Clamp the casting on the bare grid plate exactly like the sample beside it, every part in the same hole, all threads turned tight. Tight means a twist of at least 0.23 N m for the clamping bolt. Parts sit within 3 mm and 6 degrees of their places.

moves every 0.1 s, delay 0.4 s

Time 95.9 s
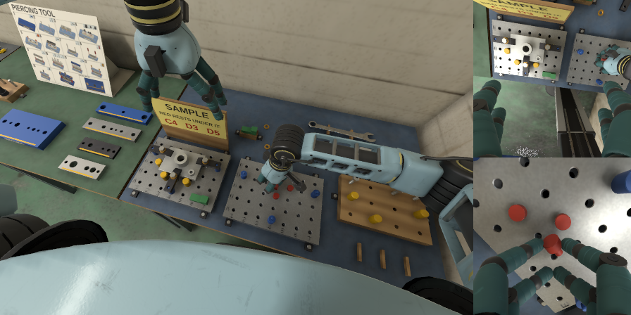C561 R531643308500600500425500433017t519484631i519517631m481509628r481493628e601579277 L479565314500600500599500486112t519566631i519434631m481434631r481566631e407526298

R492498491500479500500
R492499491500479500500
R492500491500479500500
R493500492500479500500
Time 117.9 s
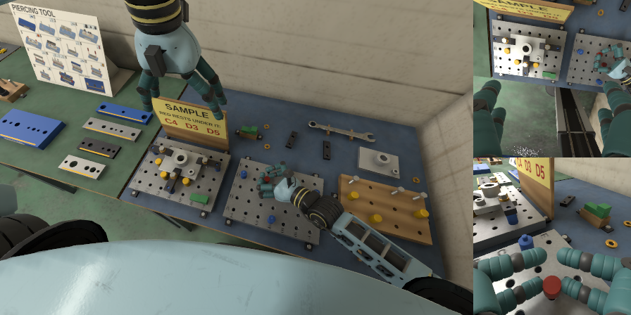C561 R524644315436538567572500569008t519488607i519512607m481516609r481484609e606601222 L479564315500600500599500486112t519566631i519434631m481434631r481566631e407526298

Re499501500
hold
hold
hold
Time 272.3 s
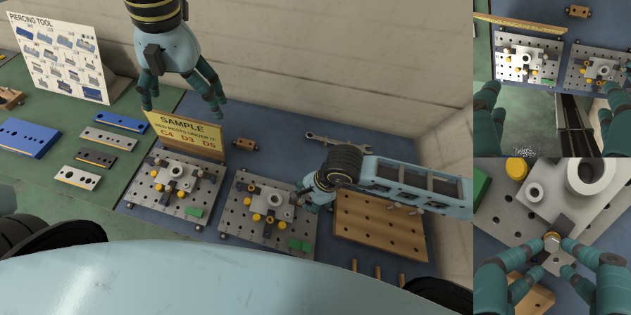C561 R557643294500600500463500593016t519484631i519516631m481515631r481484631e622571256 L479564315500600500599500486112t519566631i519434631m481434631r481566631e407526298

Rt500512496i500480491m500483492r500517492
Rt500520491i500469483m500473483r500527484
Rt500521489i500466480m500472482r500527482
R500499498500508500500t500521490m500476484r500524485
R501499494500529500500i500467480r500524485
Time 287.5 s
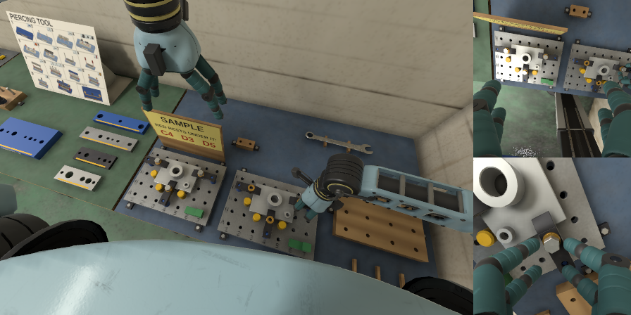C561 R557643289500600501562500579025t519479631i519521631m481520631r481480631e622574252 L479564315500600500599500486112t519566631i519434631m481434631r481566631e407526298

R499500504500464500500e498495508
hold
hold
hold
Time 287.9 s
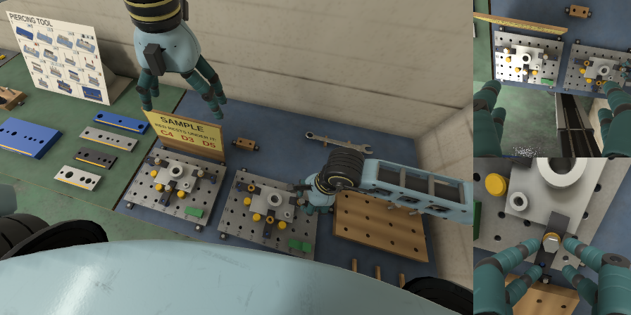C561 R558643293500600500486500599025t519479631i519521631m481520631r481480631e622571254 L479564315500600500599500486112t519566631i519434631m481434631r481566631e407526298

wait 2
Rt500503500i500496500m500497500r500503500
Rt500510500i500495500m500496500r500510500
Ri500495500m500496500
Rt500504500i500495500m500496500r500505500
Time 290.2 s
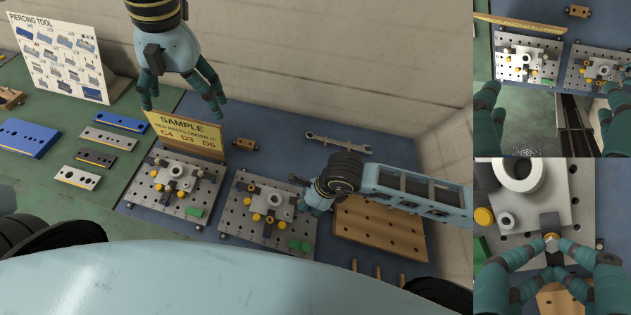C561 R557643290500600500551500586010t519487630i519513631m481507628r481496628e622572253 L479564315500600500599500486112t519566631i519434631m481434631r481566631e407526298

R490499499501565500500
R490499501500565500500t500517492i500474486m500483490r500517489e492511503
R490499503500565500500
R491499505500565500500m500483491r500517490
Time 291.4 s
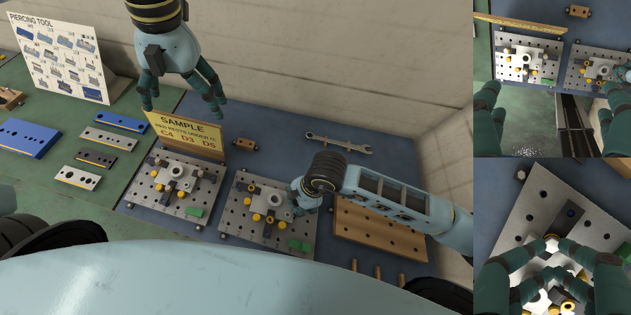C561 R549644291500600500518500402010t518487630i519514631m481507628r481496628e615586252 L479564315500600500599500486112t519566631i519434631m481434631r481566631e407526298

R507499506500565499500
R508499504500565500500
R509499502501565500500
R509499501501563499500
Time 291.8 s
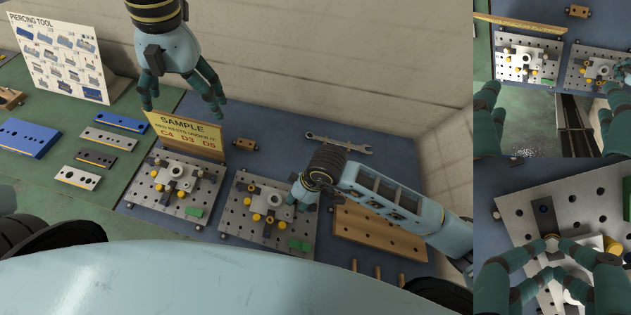C561 R550644295500600500441500419010t518487630i519514631m481507628r481496628e612591250 L479564315500600500599500486112t519566631i519434631m481434631r481566631e407526298

R507499499500547499500
hold
R501499499500508500500
hold
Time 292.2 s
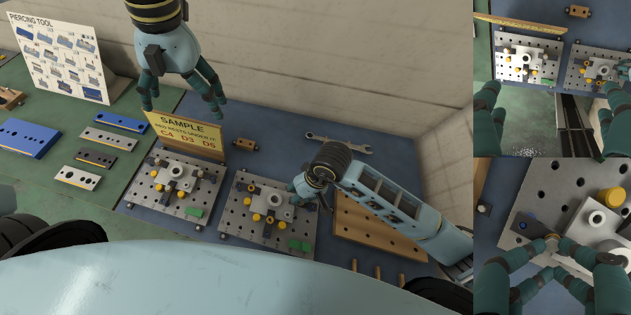C561 R553644296500600500401500487010t518487630i519514631m481507628r481496628e610595246 L479564315500600500599500486112t519566631i519434631m481434631r481566631e407526298

hold
Rt501514494i499478489m500486492r500514492
Rt500506498i500490496m500494497r500506497
Rt500499500i500501500m500501500r500499500
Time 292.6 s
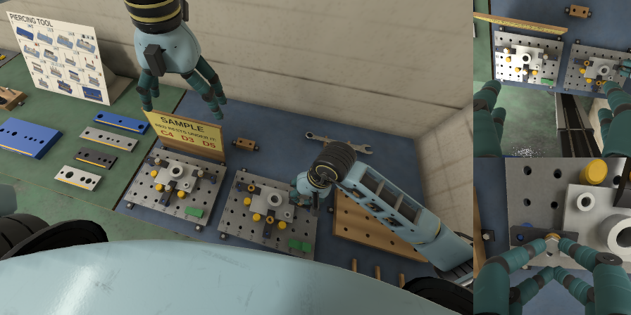C561 R554644296500600500402500519010t518487630i519514631m481507628r481496628e609597243 L479564315500600500599500486112t519566631i519434631m481434631r481566631e407526298

Rt500497500i500503500m500503500r500497500
Rt500496500i500505500m500504500r500496500
Rt500494500i500506500m500508501r500489501
Ri500504500m500509502r500488502
Rt500498500m500508502r500489502
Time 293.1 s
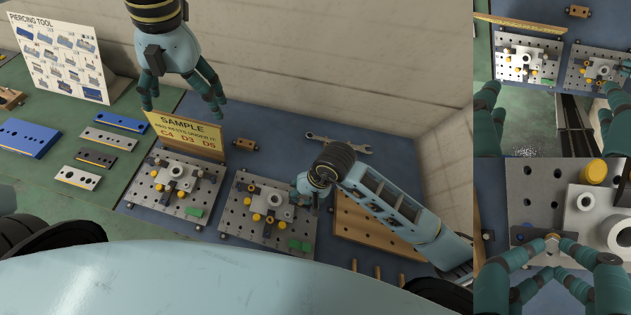C561 R554644296500600500402500519012t518486631i519514631m481508628r481495628e609597243 L479564315500600500599500486112t519566631i519434631m481434631r481566631e407526298

R500500499500499500500
R497500499500482500500m500503501r500496501
R493500499500460500500m500502501
R491499498500443500500
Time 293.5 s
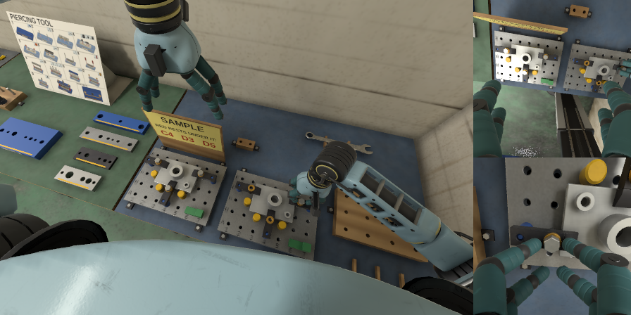C561 R554644296500600500402500519024t518480631i519520631m481514629r481487629e609597243 L479564315500600500599500486112t519566631i519434631m481434631r481566631e407526298

R490499497500436500500
R491499495500435500500
R492499493500435500500
R494499491500435500500
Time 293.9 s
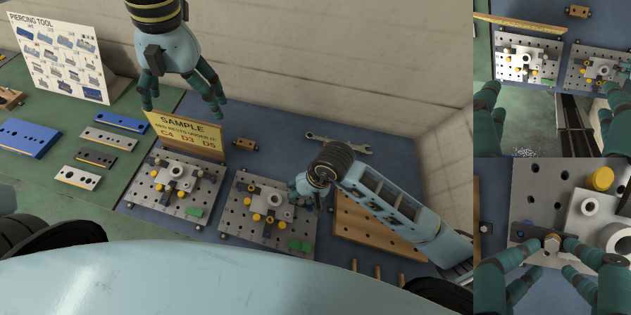C561 R553644296500600500400500498024t518480631i519521631m481519631r481480631e609596245 L479564315500600500599500486112t519566631i519434631m481434631r481566631e407526298

R496500490500434500500
R497500489500434500500
R500500489500435500500
R501499489499435500500
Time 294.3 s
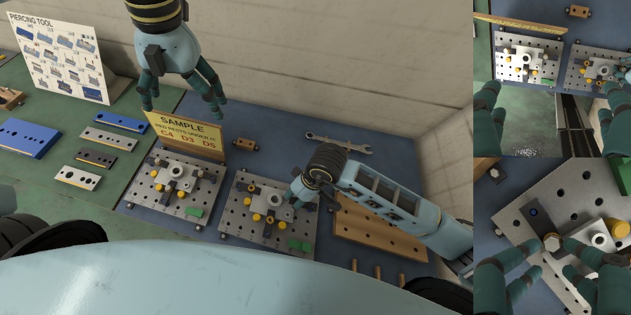C561 R550644295500600500432500427024t518480631i519521631m481520631r481480631e611592249 L479564315500600500599500486112t519566631i519434631m481434631r481566631e407526298

R503499490499435500500
R505499491500435500500
R507499492500435500500
R508500493500434500500
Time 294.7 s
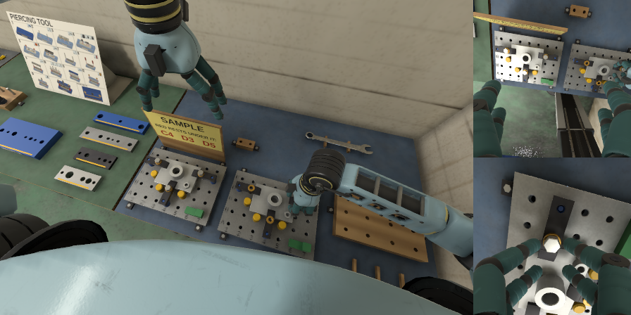C561 R549644292501600501507501400024t518480631i519521631m481520631r481480631e614588252 L479564315500600500599500486112t519566631i519434631m481434631r481566631e407526298

R509500495499434500500
R510499497499434500500
R510499499499435500500
R510499501500435500500
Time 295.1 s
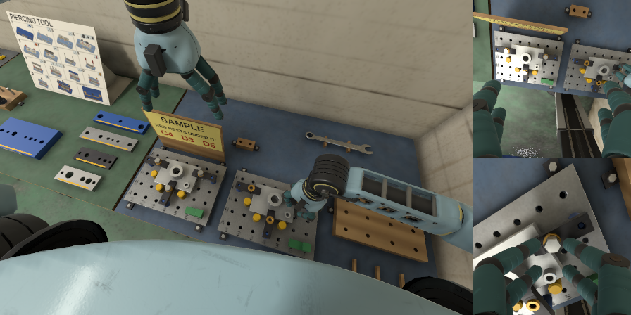C561 R550644289501600501577500436024t518480631i519521631m481520631r481480631e617583252 L479564315500600500599500486112t519566631i519434631m481434631r481566631e407526298

R509500503500435500500
R508500505500435500500
R506500506500434500500
R505499508500434500500
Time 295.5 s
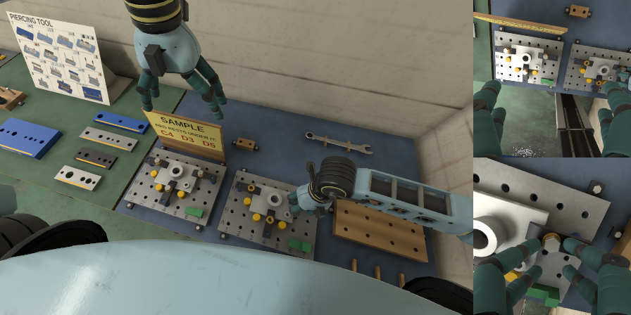C561 R554644288501600500599499513024t518480631i519521631m481520631r481480631e620577252 L479564315500600500599500486112t519566631i519434631m481434631r481566631e407526298

R503499509500434500500
R501499509499435500500
R499500509499436500500e498493512
R498499506500453500500e498494510
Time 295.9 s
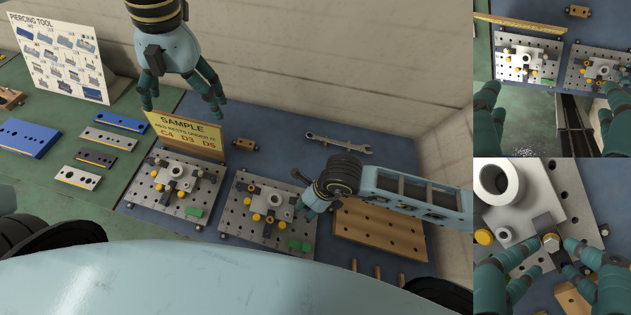C561 R557644289500600500559499581024t518480631i519521631m481520631r481480631e622573252 L479564315500600500599500486112t519566631i519434631m481434631r481566631e407526298

R499499503500475500500
hold
R500500499500498500500
hold
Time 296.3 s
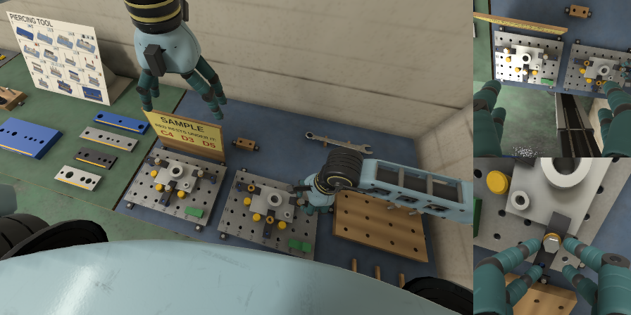C561 R557644293500600500482500598024t518480631i519521631m481520631r481480631e622571255 L479564315500600500599500486112t519566631i519434631m481434631r481566631e407526298

hold
Rt500503500i500496500m500496500r500503500
Rt500504500i500495500m500495500r500504500
Rt500504500i500495500m500495500r500505500
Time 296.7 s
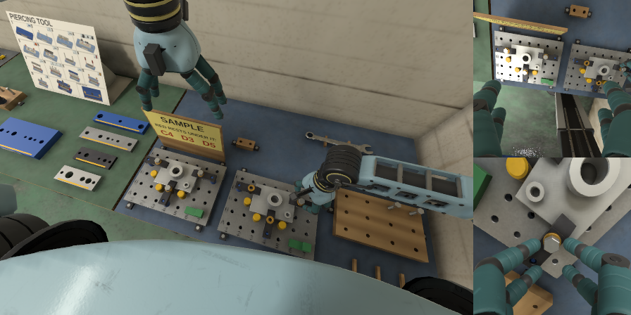C561 R557644294500600500461500592024t518480631i519521631m481520631r481480631e621570257 L479564315500600500599500486112t519566631i519434631m481434631r481566631e407526298

Rt500504500i500495500m500495500r500504500
Rt500504500i500495500m500495500r500504500
Rt500499500i500494500m500495500r500504500
Rt500499500i500500499m500495500r500504500
Ri500500499m500495500r500504500
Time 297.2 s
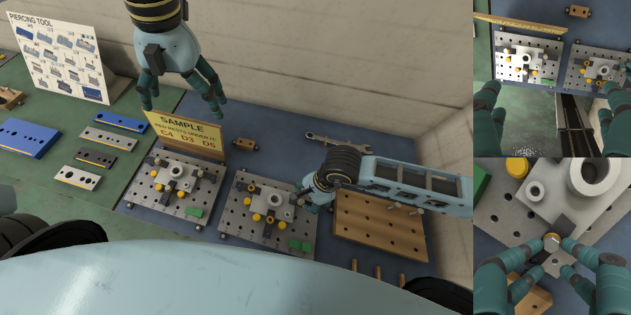C561 R557644294500600500460500592017t518483631i519517631m481516631r481483631e621570257 L479564315500600500599500486112t519566631i519434631m481434631r481566631e407526298

Rm500495500r500504500
Rm500495500r500504500
Rm500496500r500504500
Rr500505500
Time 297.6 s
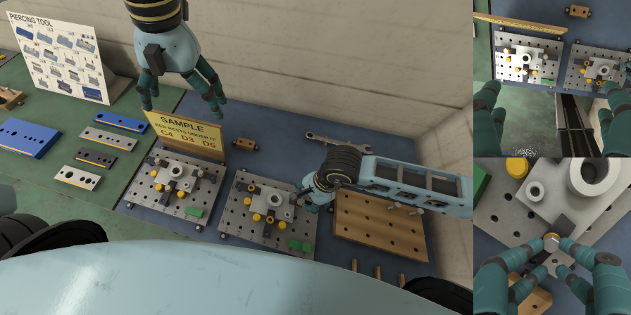C561 R557644294500600500461500592015t518483631i519515632m481511631r481488631e621570257 L479564315500600500599500486112t519566631i519434631m481434631r481566631e407526298

Rt500503499i500496499m500496498r500503499
Rt500511496i500482493m500483491r500516492
Rt500519491i500471484m500472481r500526482
Rt500522489i500467480m500468477r500531478
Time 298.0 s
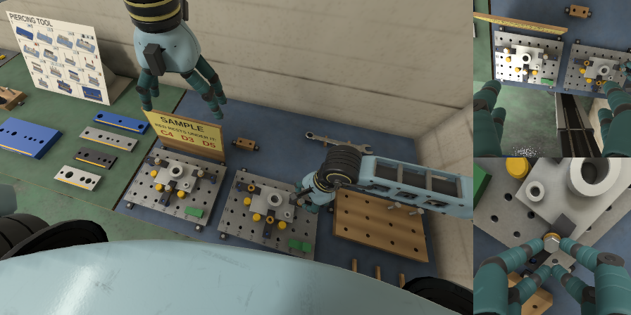C561 R557644294500600500461500592016t518483631i519516631m481506632r481492631e621570257 L479564315500600500599500486112t519566631i519434631m481434631r481566631e407526298

R500499498500502500500
R500499496500518500500
R501499493500540500500
R500499490500557500500
R499499489500564500500
R497499489500565500500
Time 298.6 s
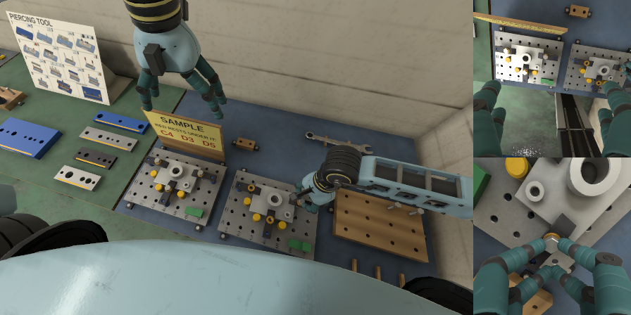C561 R557644294500600500461500592010t518486630i519513631m481504631r481494630e621570257 L479564315500600500599500486112t519566631i519434631m481434631r481566631e407526298

R495499490500566500500
R493499491500566500500
R491499493500566500500
R490499494501566500500
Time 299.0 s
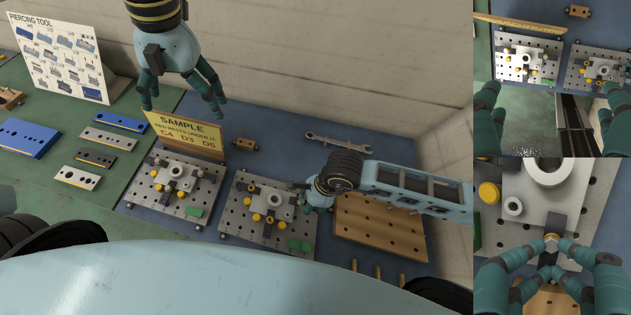C561 R558644291500600500519500598010t518486630i519513631m481504631r481494630e622571254 L479564315500600500599500486112t519566631i519434631m481434631r481566631e407526298

R490499496501565500500
R489499498500565500500e493511503
R489499501500566500500
R490499503500566500500
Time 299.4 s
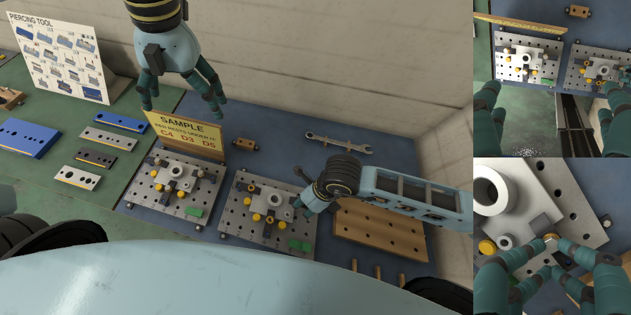C561 R556644288500600500585500553010t518486630i519513631m481504631r481494630e621575252 L479564315500600500599500486112t519566631i519434631m481434631r481566631e407526298

R491499505501566500500
R492499506501565500500
R493499507501565500500
R495499509500566500500
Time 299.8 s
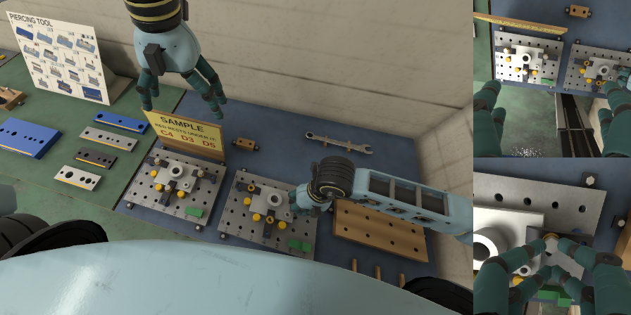C561 R552644288500600500597500475010t518486630i519513631m481504631r481494630e619579252 L479564315500600500599500486112t519566631i519434631m481434631r481566631e407526298

R497499509500566500500
R500499510500566500500
R502499509501564499500
R502499507501553499500
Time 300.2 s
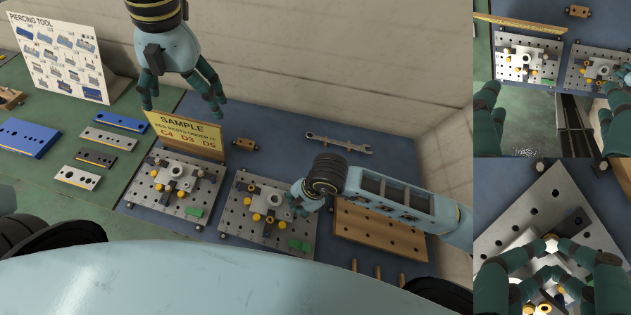C561 R549644290500600500548500412010t518486630i519513631m481504631r481494630e616585252 L479564315500600500599500486112t519566631i519434631m481434631r481566631e407526298

R502499505501539499500
R502499503500528500500
R502499502500524500500
R502499502501522500500
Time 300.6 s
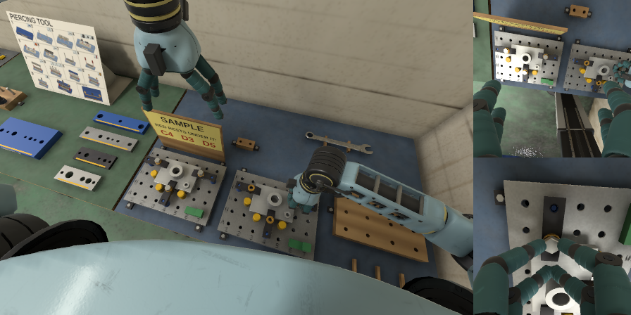C561 R549644293500600499469499405010t518486630i519513631m481504631r481494630e613590251 L479564315500600500599500486112t519566631i519434631m481434631r481566631e407526298

R502499502501522500500
R502499502500522500500
R503499501500523500500
R503499501500523499500i499467479
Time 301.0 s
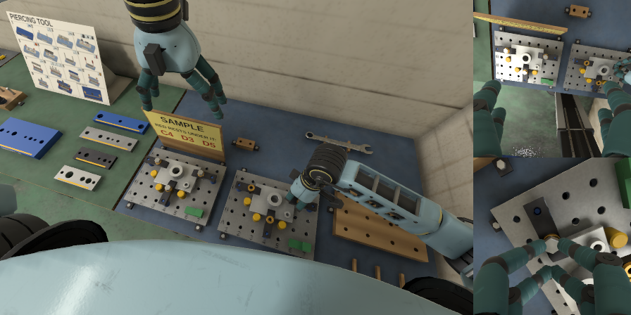C561 R550644295500600500432500427010t518486630i519513631m481504631r481494630e611592250 L479564315500600500599500486112t519566631i519434631m481434631r481566631e407526298

R503499501500522499500
R502499500500516500500
R501499500500509500500t502520490i499467479
Ri499467479
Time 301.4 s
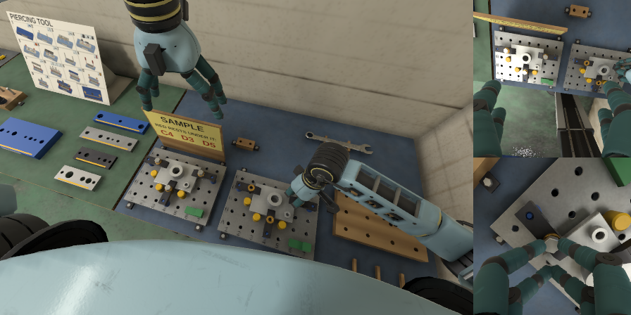C561 R551644296500600500415500448010t517486630i519513631m481504631r481494630e611593248 L479564315500600500599500486112t519566631i519434631m481434631r481566631e407526298

Ri499467479
Ri499467479
Rt501517492i499471483m500473481r500526483
Rt501507497i499487494m500488493r500512494
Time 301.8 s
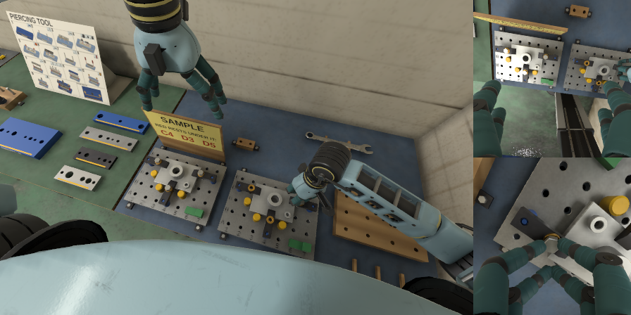C561 R552644296500600500406500466010t517486630i519513631m481504631r481494630e610594247 L479564315500600500599500486112t519566631i519434631m481434631r481566631e407526298

Rt500499500i500501500m500501500r500499500
Rt500497500i500503500m500503500r500497500
Rt500496500i500504500m500504500r500495500
Rt501491500i500508500m500515500r500488500
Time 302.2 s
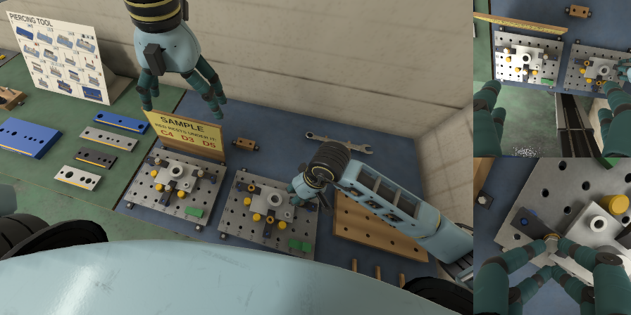C561 R552644296500600500406500467012t517485630i519514631m481505631r481494630e610594247 L479564315500600500599500486112t519566631i519434631m481434631r481566631e407526298

Rt501492501i500508500r500488500
Rt501498501i500504500
R500499499
R501492499i500499500
R502483498500498500500
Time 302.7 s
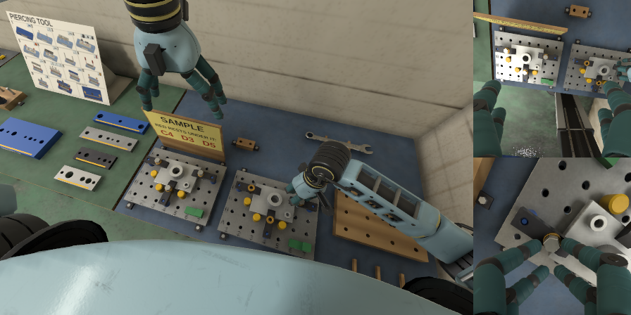C561 R552644296500600500406500467024t518479630i519520631m481513631r481486631e610594247 L479564315500600500599500486112t519566631i519434631m481434631r481566631e407526298

R512479497500486500500m500501500
R525480496500472500500
R536487495500460500500
R543493494500454500500r500499501
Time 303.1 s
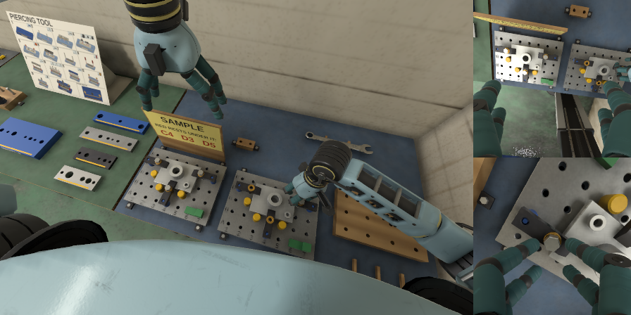C561 R552642296500600500406500467027t518479631i519522631m481521631r481479631e610594247 L479564315500600500599500486112t519566631i519434631m481434631r481566631e407526298

R546497492500451500500
R548499491500450500500
R549500491500449500500
R549500491500449499500
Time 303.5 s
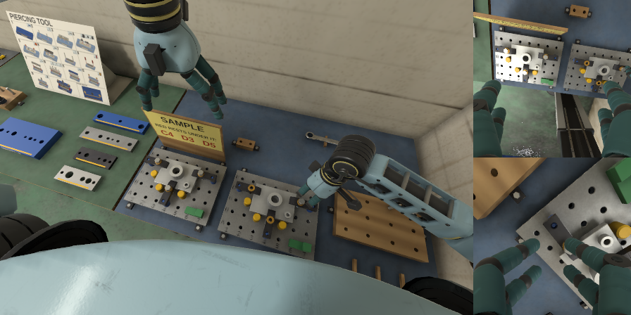C561 R561636295500600500423500436027t518479631i519522631m481522631r481479631e617587245 L479564315500600500599500486112t519566631i519434631m481434631r481566631e407526298

R551499490500449499500
R552499490500450499500
R554500490500450500500
R554500491500450500500
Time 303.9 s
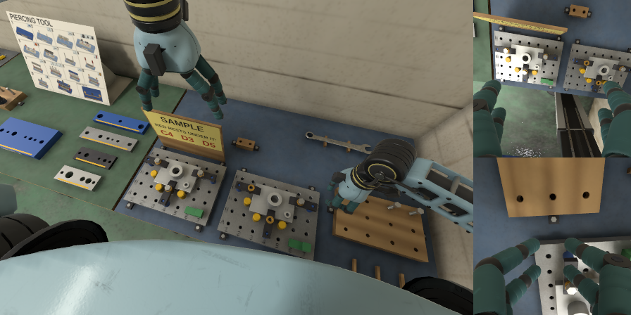C561 R578636293500600500475500403027t518479631i519522631m481522631r481478631e626572236 L479564315500600500599500486112t519566631i519434631m481434631r481566631e407526298

R555500491500449500500
R556501492500449499500
R555504493500451499500
R552507494500454500500
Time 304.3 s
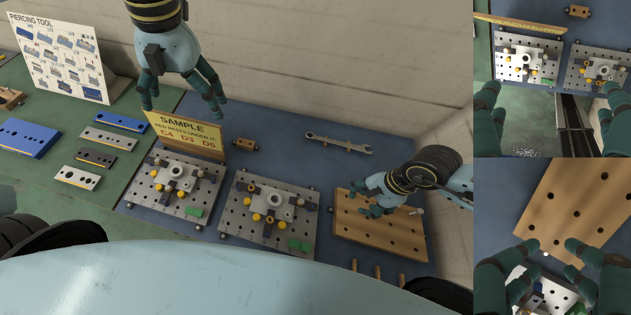C561 R597636290500600500536500407026t518479631i519522631m481522631r481478631e631556227 L479564315500600500599500486112t519566631i519434631m481434631r481566631e407526298

R541510495500464500500
R527512497501476499500
R513510498501487499500
hold
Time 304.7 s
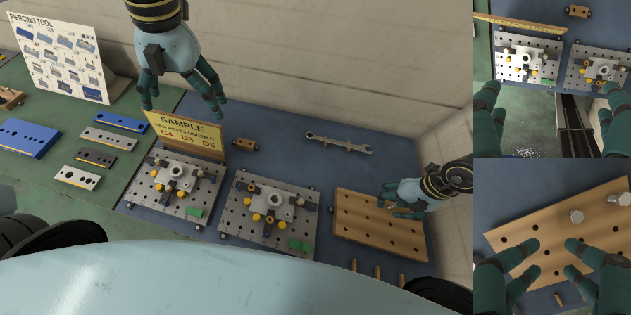C561 R617638287500600500583500445026t518479631i519522631m481522631r481478631e631545222 L479564315500600500599500486112t519566631i519434631m481434631r481566631e407526298

hold
R499499499
hold
hold
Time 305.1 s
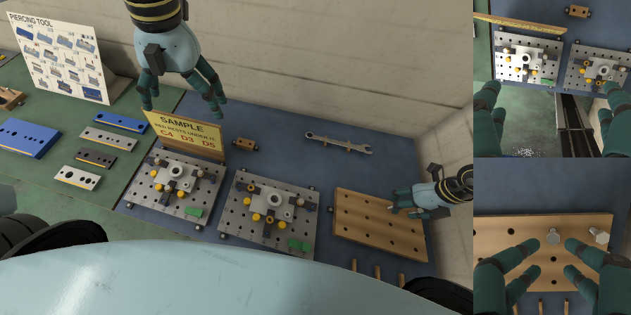C561 R627642286500600500596500471026t518479631i519522631m481522631r481478631e630545222 L479564315500600500599500486112t519566631i519434631m481434631r481566631e406526298

R499504499
R499509498
R499512498
R499512498
R499509499
hold
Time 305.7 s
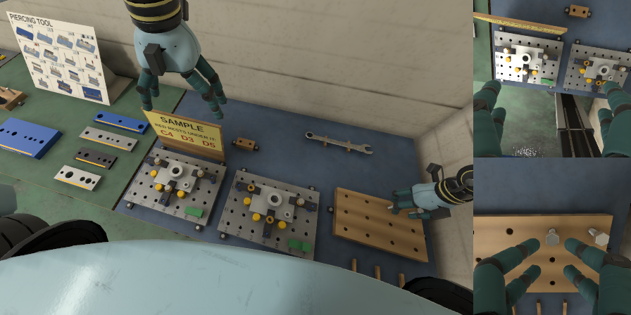C561 R627642286500600500596500471026t518479631i519522631m481522631r481478631e630545222 L479564315500600500599500486112t519566631i519434631m481434631r481566631e407526298

hold
hold
Rt500503500i500497500m500496500r500505500
Rt500505500i500495500m500495500r500506500
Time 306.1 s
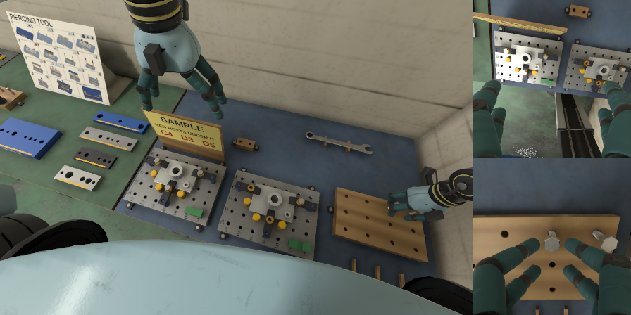C561 R627647286500600500596500471026t518479631i519522631m481522631r481478631e631548223 L479564315500600500599500486112t519566631i519434631m481434631r481566631e406526298

Rt500505500m500495500r500506500
Rt500505500i500495500m500495500r500506500
Rt500505500i500495500m500495500r500506500
Rt500505500i500495500m500495500r500506500
Rt501500500i500501500m500495500
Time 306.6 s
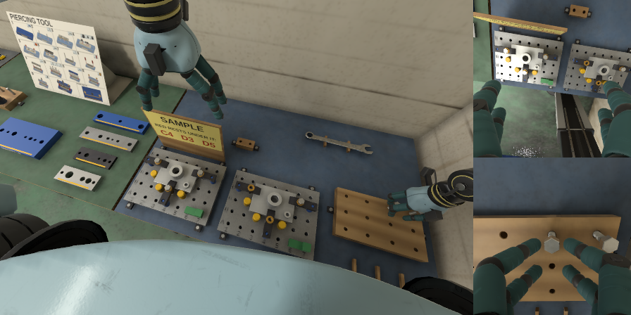C561 R627647286500600500596500471022t518481631i519520631m481519631r481481631e631548223 L479564315500600500599500486112t519566631i519434631m481434631r481566631e406526298

Rt500506497i500490496m500491497r500510496
Rt500514493i500477489m500481490r500520489
Rt500520490i500470483m500475484r500526483
Rt500518491i500471484m500479487r500521486
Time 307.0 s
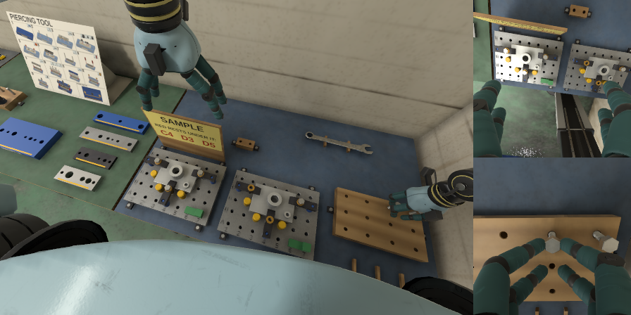C561 R627647286500600500596500471014t518486631i519516631m481514631r481488632e631548223 L479564315500600500599500486112t519566631i519434631m481434631r481566631e406526298

Rt500519491i500470483m500479487r500521486
R499498499i500469483m500478487r500522486
R499489499m500478486r500522485
R499477499
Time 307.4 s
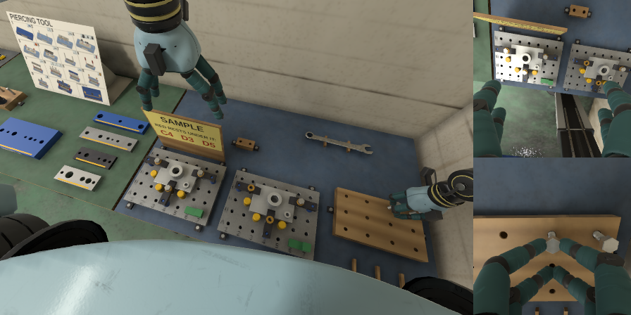C561 R627647286500600500596500471010t519488630i519515631m481506628r481496628e631548223 L479564315500600500599500486112t519566631i519434631m481434631r481566631e406526298

R498469500500499500500
R494467501500497500500
R482469504499490500500
R468470508499480500500
R455477512500472500500
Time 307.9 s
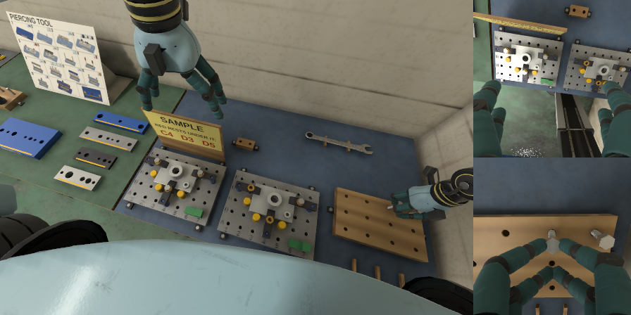C561 R627644286500600500596500471010t519488630i519514631m481506628r481496628e630546222 L479564315500600500599500486112t519566631i519434631m481434631r481566631e406526298

R448485514500467500500
R443492514500464500500
R441496512500463500500
R441497509500462500500
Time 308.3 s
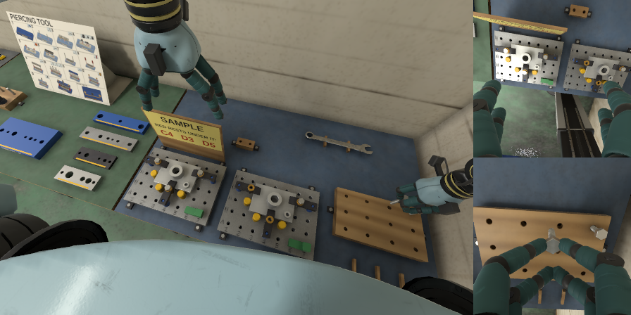C561 R622632288500600500598500483010t519488630i519514631m481506628r481496628e630541221 L479564315500600500599500486112t519566631i519434631m481434631r481566631e406526298

R441498506500462500500e495543526
R440497503501462500500
R440497500501462499500
R439497495501461500500
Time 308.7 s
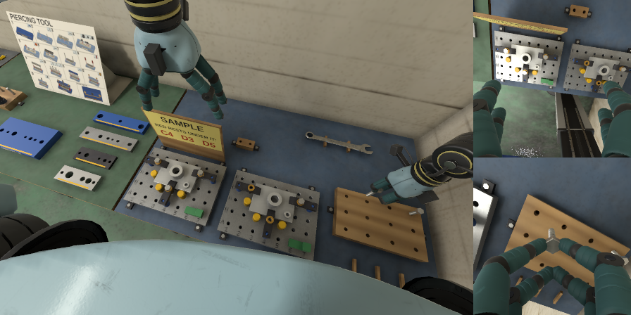C561 R603629293501600500597499525010t519488630i519514631m481506628r481496628e631551225 L479564315500600500599500486112t519566631i519434631m481434631r481566631e407526298

R440497492500461500500
R440497488500462500500
R441497485500462500500
R441498480500463500500
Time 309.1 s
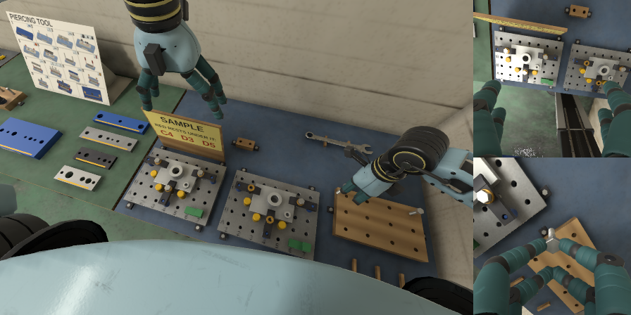C561 R581628294502600501574498567010t519488630i519514631m481506628r481496628e629566234 L479564315500600500599500486112t519566631i519434631m481434631r481566631e407526298

R442498478501463501500
R445499477501465501500e471521533
R449501477500467501500e472510537
R460506481500474500500e478501534
